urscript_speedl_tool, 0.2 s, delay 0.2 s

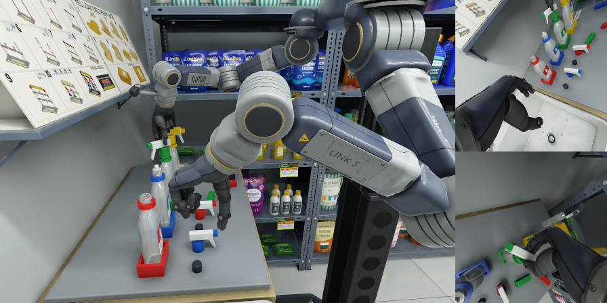R -232 278 830, 15 96 -22, -56 27 79, 14, tips 15 32 124, 24 60 125, 6 62 125, -10 43 56, -22 41 51. L -44 262 366, 0 100 0, 84 0 -55, 57, tips 15 -11 125, 24 -83 126, 6 -83 126, -10 -40 66, -21 -39 59. Base. Camera 563, 0 36 93, 100 1 0

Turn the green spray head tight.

speedl(in_tool([0.001, 0.000, -0.005, 0.00, 0.00, 0.00]), a=5) # right
rq_move(252) # right
set_thumb([-0.010, -0.130, 0.050]) # right
set_index([0.011, 0.063, 0.023]) # right
set_middle([0.005, 0.070, 0.030]) # right
set_ring([0.000, 0.000, 0.000]) # right
set_little([0.000, 0.000, 0.000]) # right
speedl(in_tool([0.000, 0.000, 0.000, 0.00, 0.00, 0.00]), a=5) # left
rq_move(103) # left
set_thumb([0.000, 0.000, 0.000]) # left
set_index([0.000, 0.000, 0.000]) # left
set_middle([0.000, 0.000, 0.000]) # left
set_ring([0.000, 0.000, 0.000]) # left
set_little([0.000, 0.000, 0.000]) # left
set_base([0.000, 0.000, 0.00])
